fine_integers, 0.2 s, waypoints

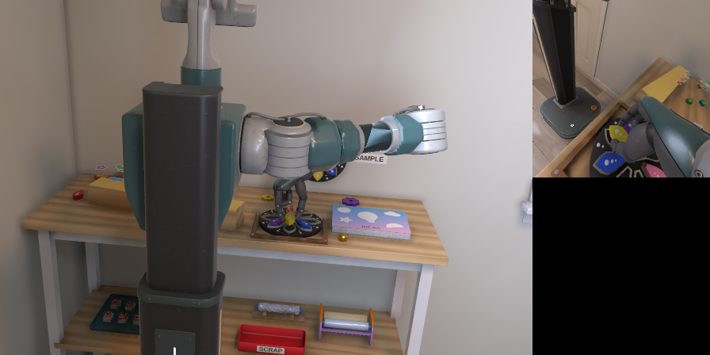R 385 -177 50, -23 -9 -97, -26 96 -3, 13, tips 15 27 124, 15 64 126, 6 44 64, -10 41 58, -22 42 52. Base. Camera -934 -203 639, 94 7 -34, 9 -99 5
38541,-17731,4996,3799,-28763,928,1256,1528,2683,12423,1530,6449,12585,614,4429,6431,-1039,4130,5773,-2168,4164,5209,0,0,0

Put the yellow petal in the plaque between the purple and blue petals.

38541,-17731,4596,3971,-28731,924,0,1607,3456,12243,1612,5616,12323,607,4431,6424,-1058,4147,5762,-2130,4166,5193,0,-2,5
